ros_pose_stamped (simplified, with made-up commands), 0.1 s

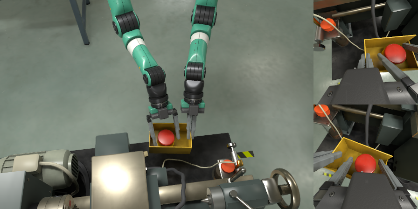R 535 -49 951, 66 10 -74, 15 -99 0, 80. L 536 41 957, 63 -10 -77, -16 -99 0, 3. Base. Camera 878 -145 1816, -50 8 -86, 14 99 1
right_pose: {position: {x: 0.5351, y: -0.0492, z: 0.9511}, orientation: {x: -0.931, y: -0.071, z: -0.357, w: 0.027}}
right_gripper: {position: 0.0800}
left_pose: {position: {x: 0.5364, y: 0.0411, z: 0.9572}, orientation: {x: 0.937, y: -0.073, z: 0.340, w: 0.027}}
left_gripper: {position: 0.0026}
base: {forward: 0.0000, left: 0.0000, turn_left: 0.000}

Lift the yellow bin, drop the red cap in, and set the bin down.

right_pose: {position: {x: 0.5325, y: -0.0493, z: 0.9556}, orientation: {x: -0.930, y: -0.072, z: -0.361, w: 0.026}}
left_pose: {position: {x: 0.5364, y: 0.0409, z: 0.9575}, orientation: {x: 0.937, y: -0.073, z: 0.340, w: 0.027}}
left_gripper: {position: 0.0041}
base: {forward: -0.0001, left: 0.0000, turn_left: 0.000}
